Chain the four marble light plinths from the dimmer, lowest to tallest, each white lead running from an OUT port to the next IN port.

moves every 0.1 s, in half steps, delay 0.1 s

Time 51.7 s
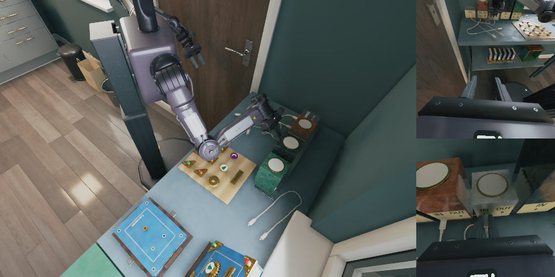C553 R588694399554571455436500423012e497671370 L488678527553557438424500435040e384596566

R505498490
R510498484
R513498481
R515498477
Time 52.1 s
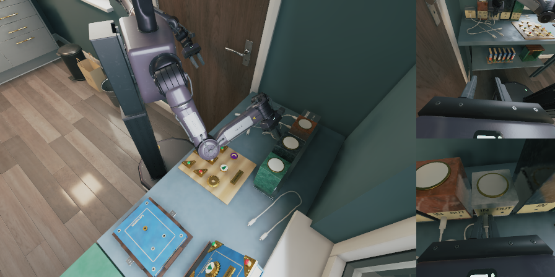C553 R588694399554572456437499422012e497671371 L487678527554557438424500435040e384596566

hold
R513500481
R505500490
R497500500
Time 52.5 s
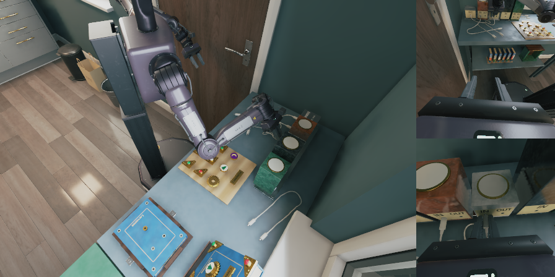C553 R588694399554572456437500422012e497671371 L487678527554557438424500435040e384596567

R496500501
hold
hold
hold
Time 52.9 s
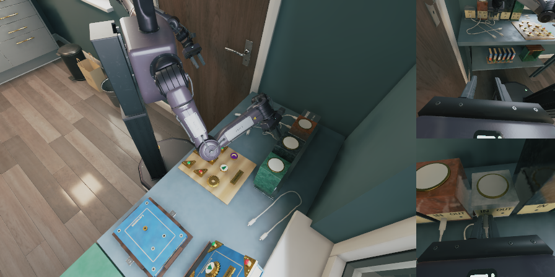C553 R588694399554571455436500423012e498671370 L488678526553557438424500435040e384596566

hold
R499498498501500502510
R499498498501500502508
hold
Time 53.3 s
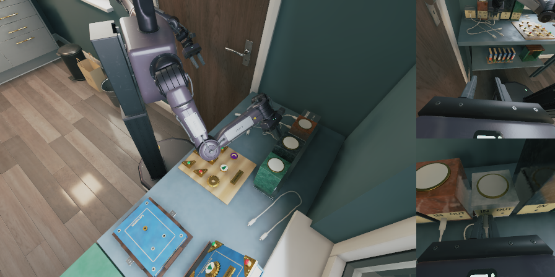C553 R588694399554571455436500423012e498671370 L487678527553557438424500435040e384596566

hold
hold
R496500501
R491500505500500500480
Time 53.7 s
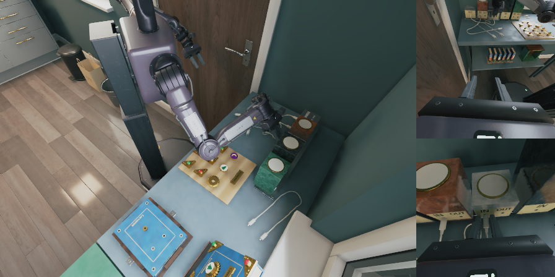C553 R588694399554571455436500423020e498671371 L487678527554557438424500435040e384596566

hold
hold
hold
hold
R497498497
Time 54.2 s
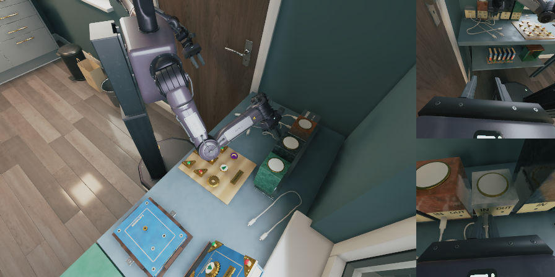C553 R588694399554571455436500423012e497671371 L487678527553557438424500435040e384596566

R502498493
R505498488
R511498482
R515498477
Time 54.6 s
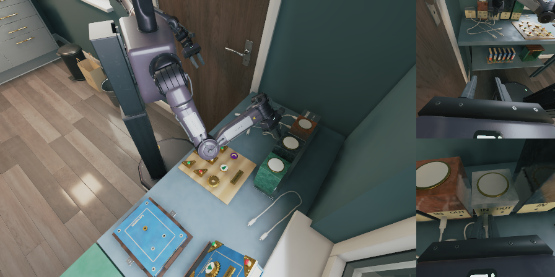C553 R588694399554572456437499422012e497671371 L487678527554557438424500435040e384596566

R518500474
hold
R513500481
R504498492
